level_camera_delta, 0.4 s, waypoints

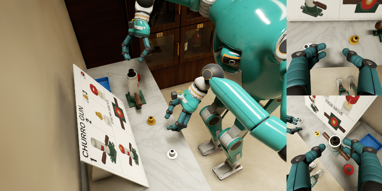R -81 498 756, -26 78 -57, -91 0 42, 42, tips 0 -30 145, 12 29 147, -12 29 147. L 46 635 519, -58 80 -12, -20 0 98, 40, tips 0 29 146, 12 -28 147, -12 -28 147. Base. Camera 711, -6 69 72, 100 9 0

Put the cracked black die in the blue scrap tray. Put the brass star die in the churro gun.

R499502498501500499501t500500500i500500500m500500500 L466504567499517506501t500499500i500500500m500500500
